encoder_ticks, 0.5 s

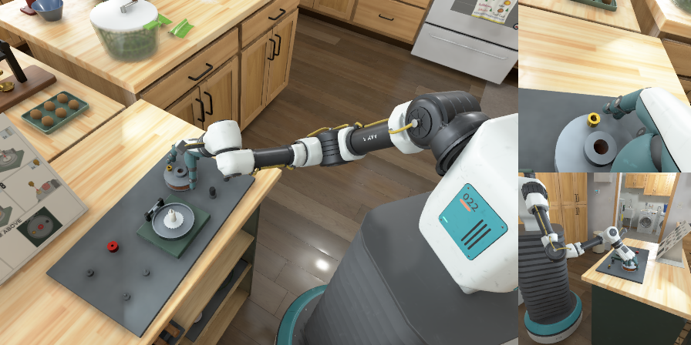R joints 7 37 102 5 -79 83, 481 -487 42, 32 11 -94, 34 -94 0, 96, tips 15 -13 123, 24 104 125, 6 106 125, -10 40 66, -22 39 60. Torso joints 365. Camera 505 149 798, -24 -59 -77, -95 31 6
2129,2465,3207,2108,1147,2988,96,15,-13,123,24,104,125,6,106,125,-10,40,66,-22,39,60,365

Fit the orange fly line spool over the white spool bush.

2125,2460,3198,2102,1159,2989,93,15,-2,124,24,99,125,6,100,125,-10,40,67,-21,39,59,365
